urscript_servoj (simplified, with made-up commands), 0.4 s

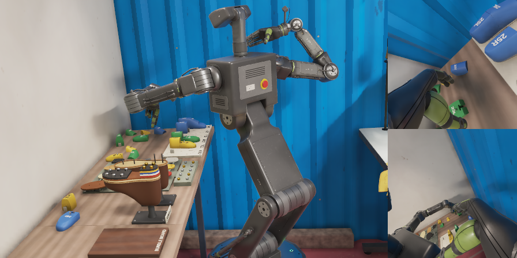R joints 131 117 -57 139 -21 71 -116, 130 -208 485, -11 91 -40, 98 16 8, 96, tips 15 -12 123, 21 106 124, 4 106 125, -13 107 122, -28 104 102. L joints 71 43 -79 97 52 -63 17, 556 183 80, 7 27 -96, -81 58 10, 82, tips 15 2 124, 24 -95 125, 6 -95 125, -10 -40 66, -21 -39 59. Torso joints 459. Base. Camera -1394 1292 694, 78 -55 -29, -60 -80 -9
right: servoj([2.2829, 2.0495, -0.9990, 2.4202, -0.3718, 1.2467, -2.0311])
right: rq_move(0)
right: set_thumb([0.015, -0.012, 0.123])
right: set_index([0.021, 0.106, 0.124])
right: set_middle([0.004, 0.106, 0.125])
right: set_ring([-0.013, 0.107, 0.122])
right: set_little([-0.028, 0.104, 0.102])
left: servoj([1.2317, 0.7548, -1.3832, 1.6916, 0.9128, -1.1043, 0.2973])
left: rq_move(37)
left: set_thumb([0.015, 0.002, 0.124])
left: set_index([0.024, -0.095, 0.125])
left: set_middle([0.006, -0.095, 0.125])
left: set_ring([-0.010, -0.040, 0.066])
left: set_little([-0.021, -0.039, 0.059])
set_torso([0.459])
set_base([0.000, 0.000, 0.0000])

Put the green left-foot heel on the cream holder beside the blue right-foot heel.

left: servoj([1.2232, 0.8697, -1.3215, 1.5353, 1.0287, -0.9743, 0.0928])
left: set_index([0.024, -0.096, 0.125])
left: set_ring([-0.010, -0.040, 0.065])
set_base([0.000, 0.000, 0.0001])
